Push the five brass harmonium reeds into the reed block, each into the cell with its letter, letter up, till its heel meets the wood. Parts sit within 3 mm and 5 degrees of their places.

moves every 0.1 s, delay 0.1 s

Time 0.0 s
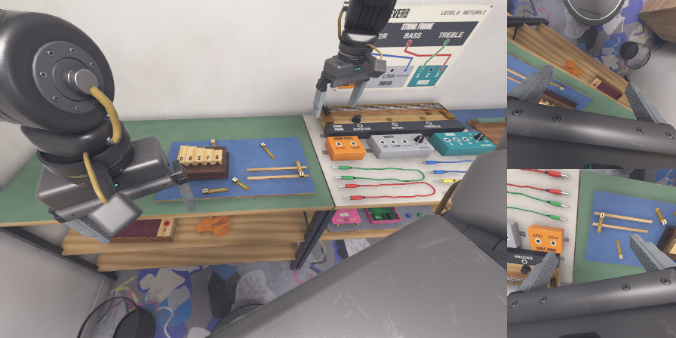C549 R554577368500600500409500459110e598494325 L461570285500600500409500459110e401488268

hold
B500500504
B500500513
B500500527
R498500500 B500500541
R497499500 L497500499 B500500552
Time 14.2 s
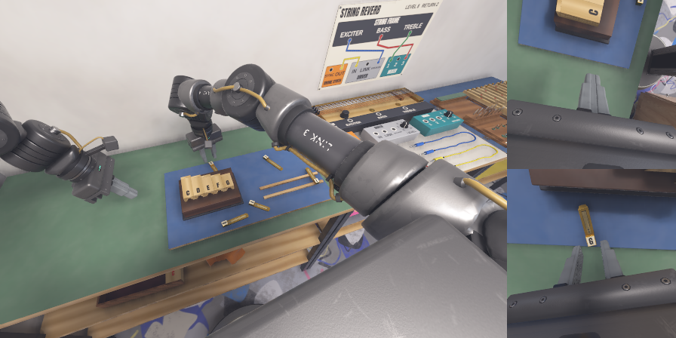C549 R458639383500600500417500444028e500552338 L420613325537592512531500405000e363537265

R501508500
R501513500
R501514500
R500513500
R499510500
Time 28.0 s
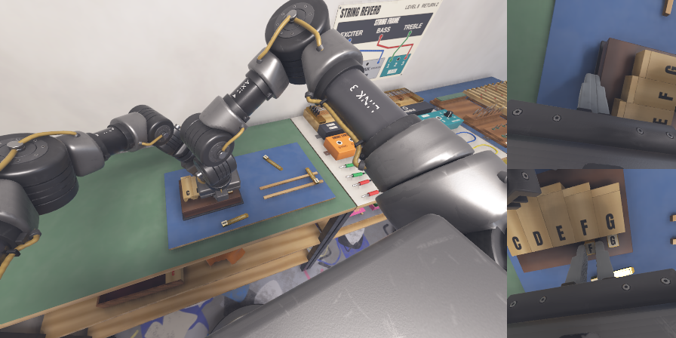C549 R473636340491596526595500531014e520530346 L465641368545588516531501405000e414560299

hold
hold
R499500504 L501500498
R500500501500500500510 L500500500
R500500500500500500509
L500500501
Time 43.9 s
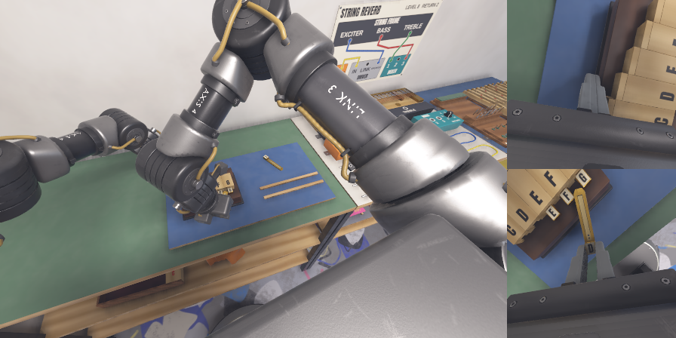C549 R472630320504596527599500487014e501522332 L449641363546588515532500405000e401558295

R483503491500472500500
R489512495500480500500
R494516500500489501500
R498514504e501516507
R500508504500499500500e502512506
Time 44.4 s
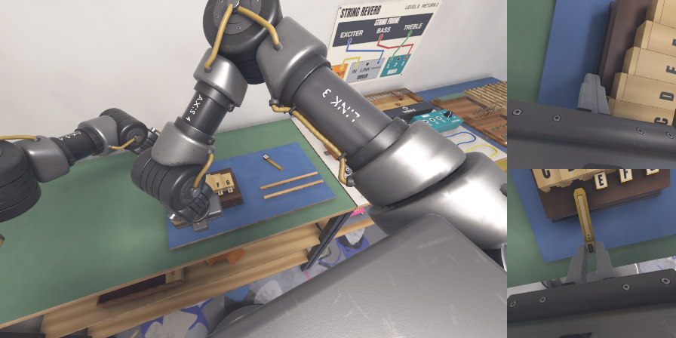C549 R464633316492596526595500531014e498523331 L449641363546588515532500405000e401558295

Re501506503
hold
hold
hold
R498501503 L501500499
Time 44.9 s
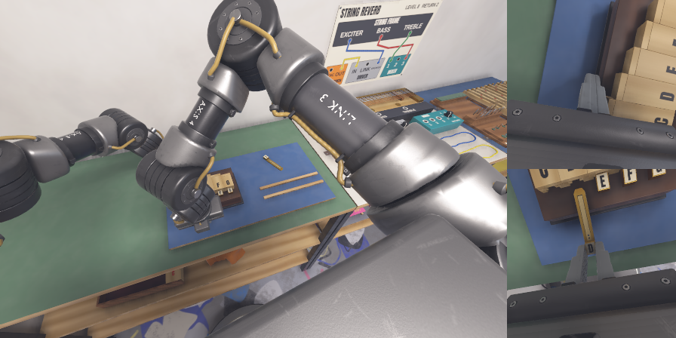C549 R464635317492596526595500532014e499526333 L449641363546588515532500405000e401558295

R497501506 L502500498
R496501510 L503500497
R496500512501500501500 L503500497
R495500516 L503500497
R493500522
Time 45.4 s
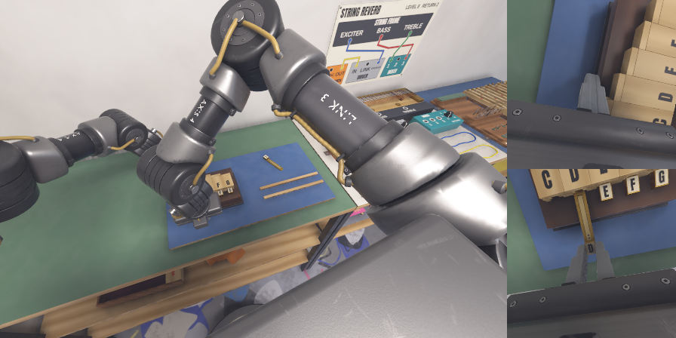C549 R463635320491596526595500532014e500527334 L450641363546588515532500405000e400558295

R490500529
R490500530
R490500529
R490500528
R492500523
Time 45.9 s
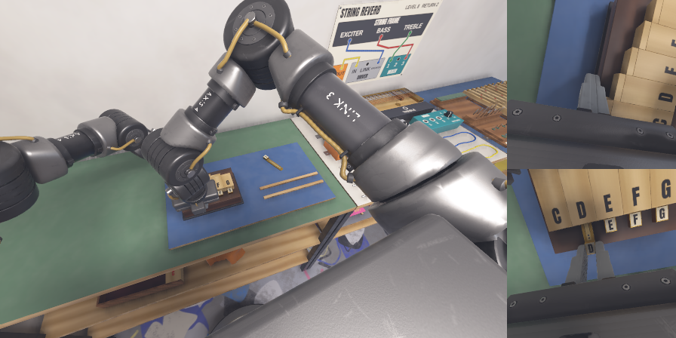C549 R460635330492596525595500532014e504528337 L450641363545588516532500405000e400558295

R494500517
hold
hold
R498500503501500501500 L502500498
R499500500500500500510 L500500500499500500500
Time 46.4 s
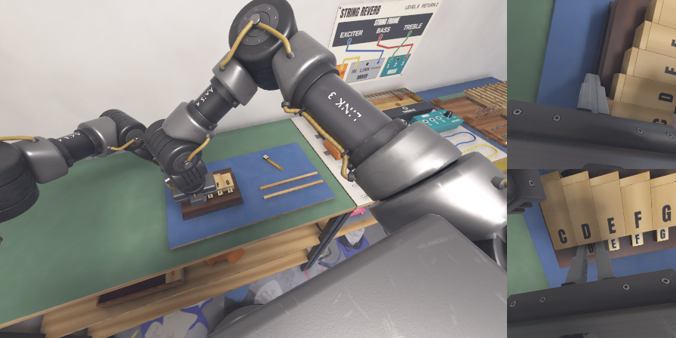C549 R458635335492596525595500532014e505529339 L449641363545588516532501405000e400559295

R500500499500500500509
hold
hold
R500499500 L499500500
R500494498 L497500501
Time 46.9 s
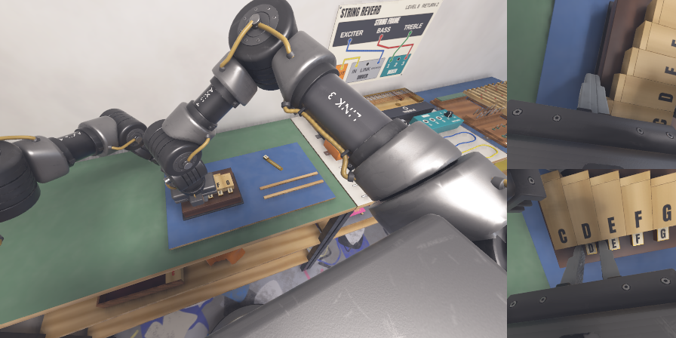C549 R458635335492596525595500532023e506529338 L450641363545588515532500405000e401558295

R501487497 L493500501
R502476498500501500500e505478496 L489500498
R505468502500504500505 L486499495
R511470510500511500500 L486499494
R519481519499520500500 L488499495
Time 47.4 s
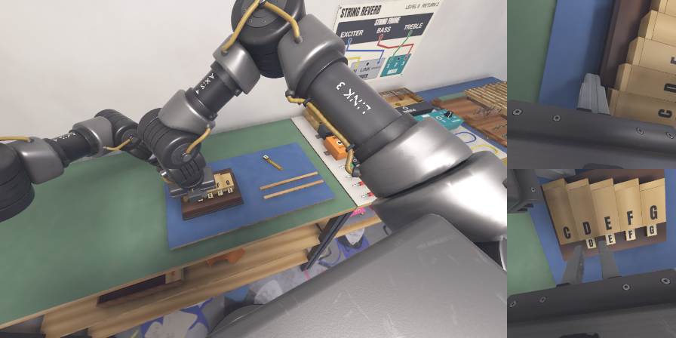C549 R459627335492596525595500530023e508522337 L446641362545588515532500405000e398558294

R528495530498532500500 L494500497
R533505536497540500500
R535509537498545500500e519511514
R533509534498547500500
R531508531498548501500
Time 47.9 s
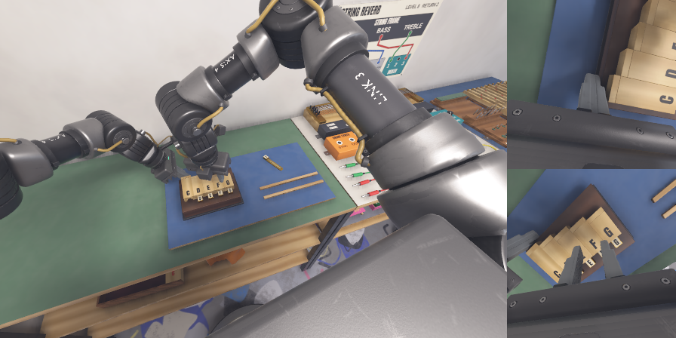C549 R472624348506597523597500475028e517522342 L443641361545588515532500405000e395558292

R529508529498548501500
R528508529499548501500
R528509528499548502500e519516511
R528509528499549502500
R528508529500548502500
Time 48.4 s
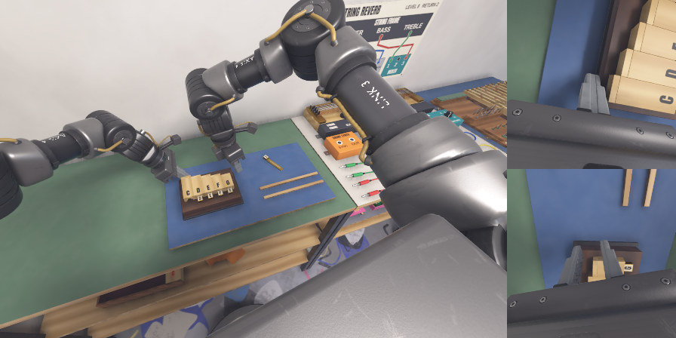C549 R487628363517598509546500411028e527530349 L443641361545588515532500405000e395558292

R527508530500547502500
R528508532501547502500
R530509534501547502500
R531510536501545502500
R530511534501538502500
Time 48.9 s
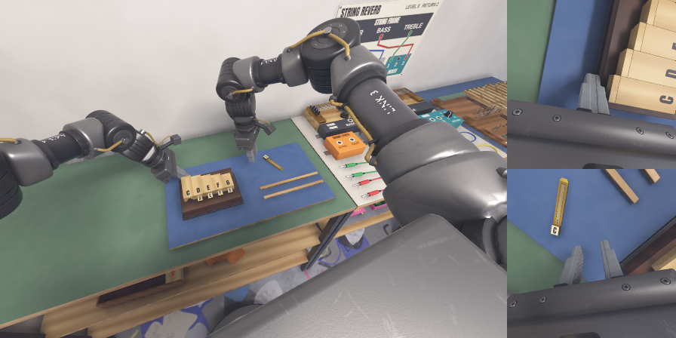C549 R501632379515599494465500406028e539539354 L443641361545588515532500405000e395558292

R524510528501528501500e509512503
R515510518501516500500
R507511509501507500500
R501508503 L499500499
hold
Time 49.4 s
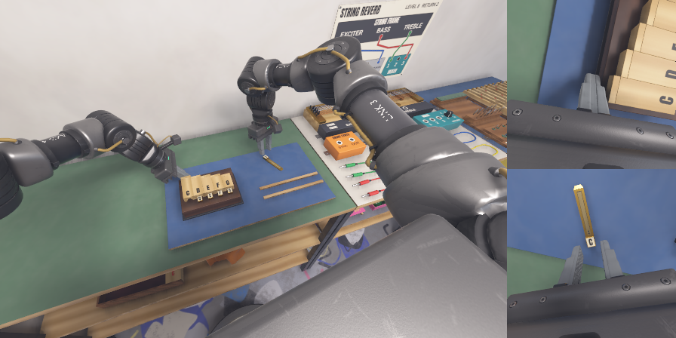C549 R512638391510599490428500430028e542546355 L443641361545588515532500405000e395558292

R500500500 L500500500
hold
hold
R500504499
R500509499
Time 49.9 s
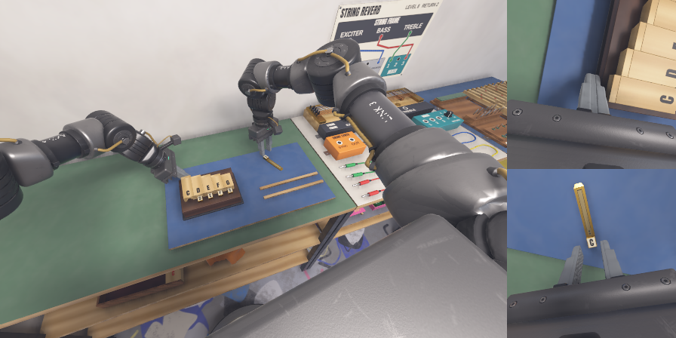C549 R512639391510599490428500430028e542547355 L442641361545588515532500405000e395558293

R500513499
R500513500500499500500
R500513500
R500511500
R500506500
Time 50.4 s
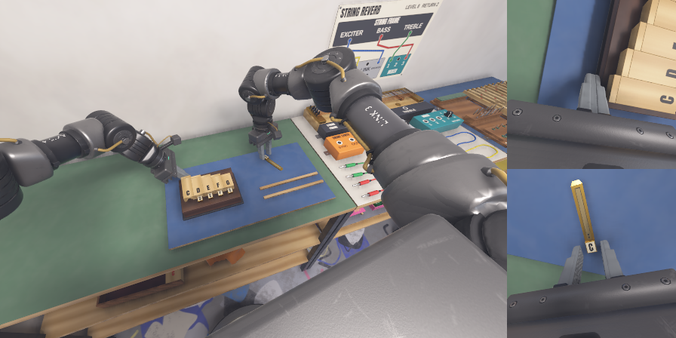C549 R512645391510599490429500430028e542551355 L442641361545588515532500405000e395558293

R500502500500500500472
hold
hold
hold
R501499500
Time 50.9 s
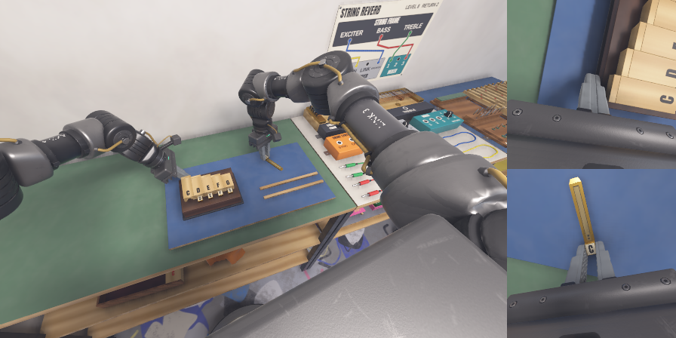C549 R512646391510599490429500430014e541552355 L442641361545588515532500405000e395558293

R501493500
R500485500
R498471498500499500500
R496461494500496500500e508470500
R489461484500488500500e506463498
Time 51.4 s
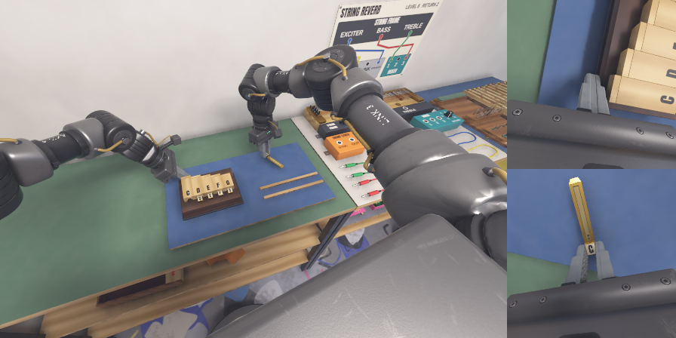C549 R512641391510599490429500429014e542548355 L442641361545588515532500405000e395558292

R483469472500479500500e502464496
R476482461499470500500e497472495
R472492455499463500500
R470498453499458499500
R469500454500455500500
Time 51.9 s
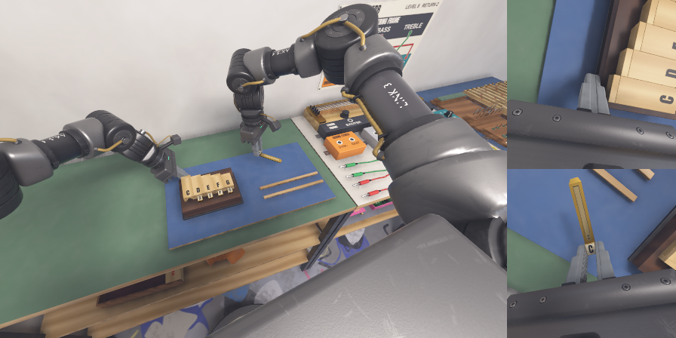C549 R503628377513599495463500407014e543533354 L442641361545588515532500405000e395558293

R471500455500454500500
R472500457500454500500e477488492
R472500458499454500500e474491491
R472500459499453500500e474494491
R471500458500453500500
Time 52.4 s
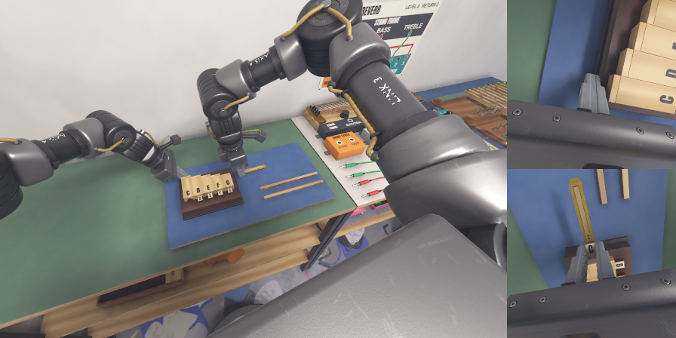C549 R488628355513599506540500409014e531528350 L442641361545588515532500405000e395558293

R471500458500454500500
R470500456500454500500
R470499456500454500500
R469500453500455500500e465493480
R468500451500457500500e463494477
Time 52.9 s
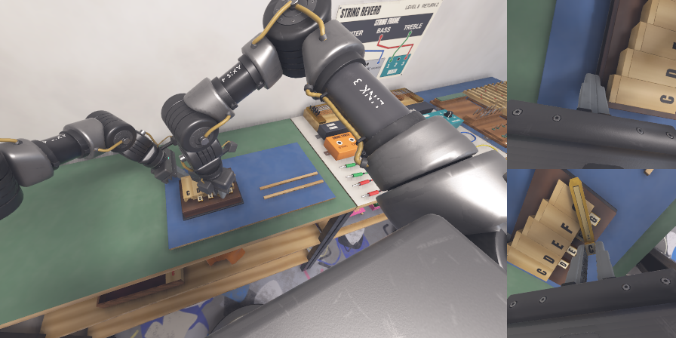C549 R473628333505599513594500467014e517526344 L442641361545588515532500405000e396558293

R469500453499463500500e466496477
R472501459499470500500
R481507472500479500500
R489513484500486501500
R495516496500493501500
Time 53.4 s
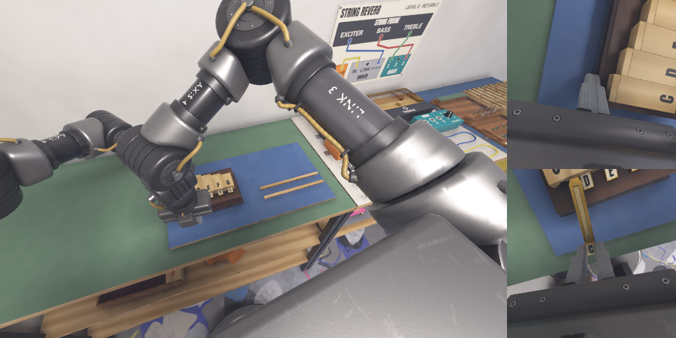C549 R459629313497599514597500525014e501525333 L443641361545588515532500405000e396558293

R497515503
R499510504500500500500
hold
hold
hold
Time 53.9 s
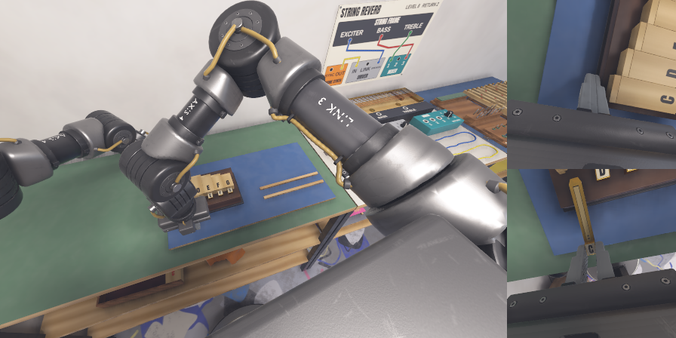C549 R457635312495599513595500531014e499529333 L442641361545588515532500405000e396558292

hold
R499500503 L500500499
R498500507 L499500497
R497500509 L499499496500501500500
R497500511 L499499496
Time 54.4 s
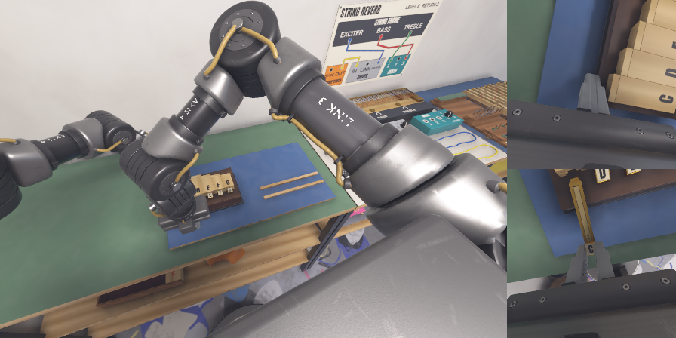C549 R457635313496599513595500531014e499530334 L442641360545588515532500405000e395558292

R496500514501500500500
R495500518 L500500496500500500500
R492500523
R491500527502501501500
R491500529
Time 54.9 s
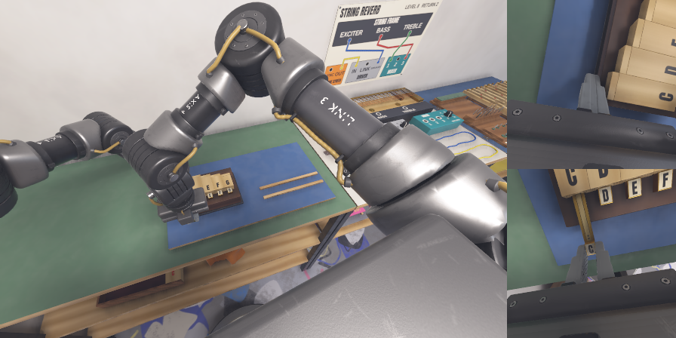C549 R455635319496599512595500532014e500530335 L442641360545588516531501405000e394558292

R491500528
R491500528e500499500
R492500526
R493500522
R495500516
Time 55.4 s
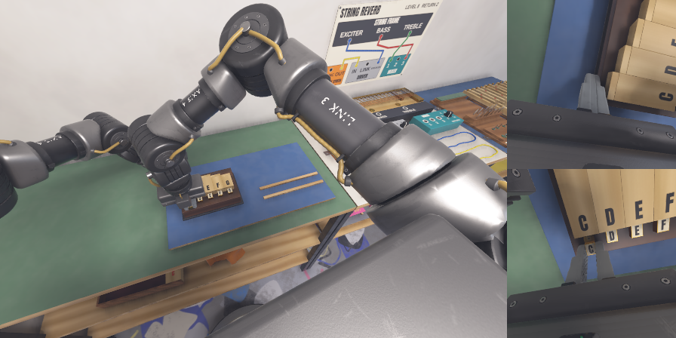C549 R451636330496599512595500531014e502531336 L442641360545588516531501405000e394558292

R497500510
hold
hold
R499499504501500500500 L500500498
R500499501500500500510 L500500500
R500499500500500500509
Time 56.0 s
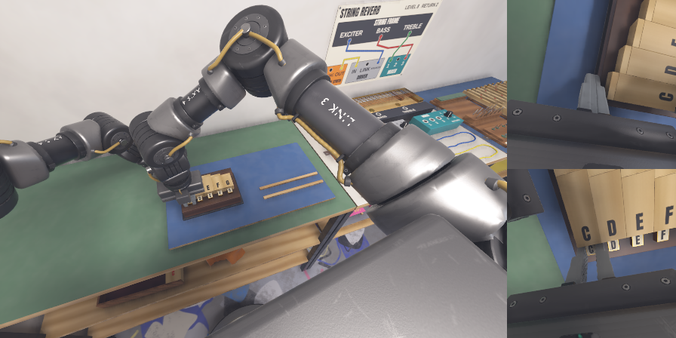C549 R450636333496599512595500531014e502531337 L442641360545588516531501405000e394558292

hold
hold
L500499500
R501495498 L500495501
R502489497 L499489502
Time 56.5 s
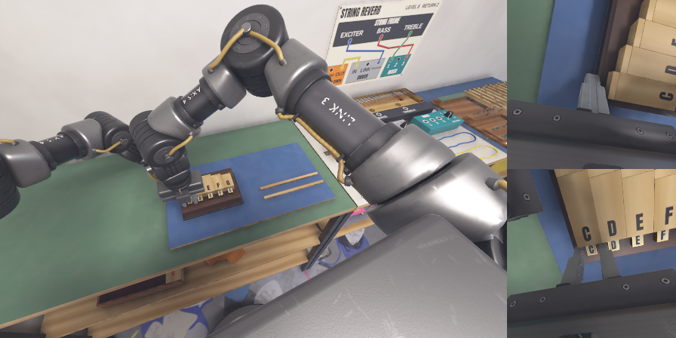C549 R450635333496599512595500531023e502531337 L442641360545588515531500405000e395558292

R502477496 L499478503
R505467496500500500537 L498468502500500500540
R514462493 L491461499500500500540
R524463490 L482460494500500500540
R530469488 L476464492500500500540
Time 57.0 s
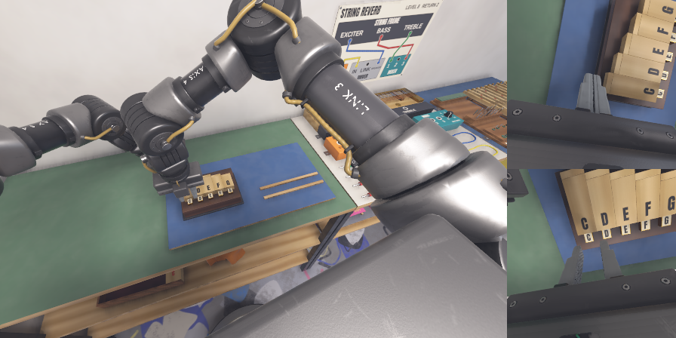C549 R453623331496599512595500531034e506522337 L440630361545588515531500405007e393550291

R530475489e525475503 L475471491500500500538
R524483491e519481501 L481481493
R515489495 L488489496
R507495498 L494495499
hold
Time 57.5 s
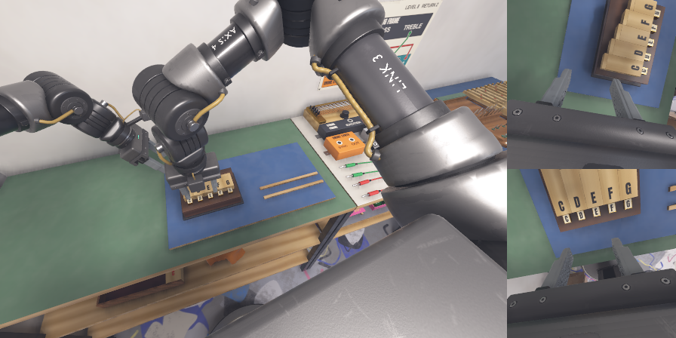C549 R465612326496599512595500531060e517511338 L430616358545588515531500405060e385541286

L500500500
R500500499
hold
hold
hold
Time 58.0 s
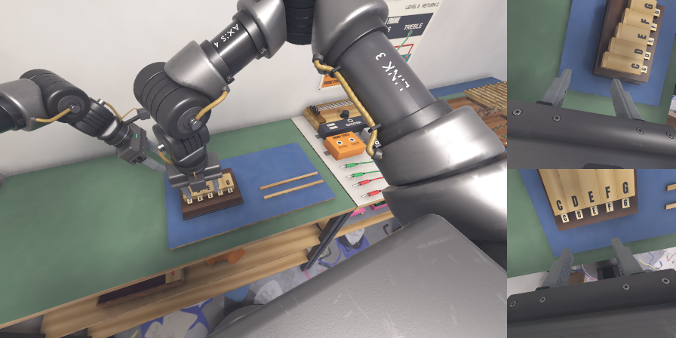C549 R466611326496599512595500531060e517511338 L430616358545588515531500405060e385541286

L500500500
hold
hold
hold
hold
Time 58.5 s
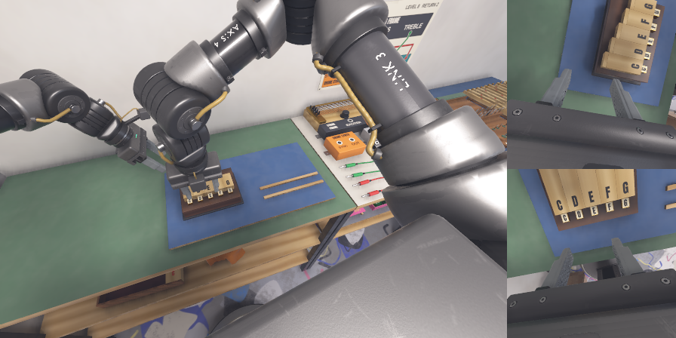C549 R466611326496599512595500531060e517511338 L430616358545588515531500405060e385541286

hold
hold
hold
hold
hold
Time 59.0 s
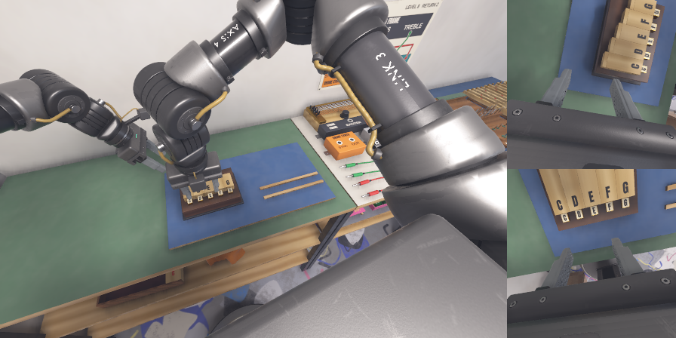C549 R466611326496599512595500531060e517511338 L430616358545588515531500405060e385541286

done
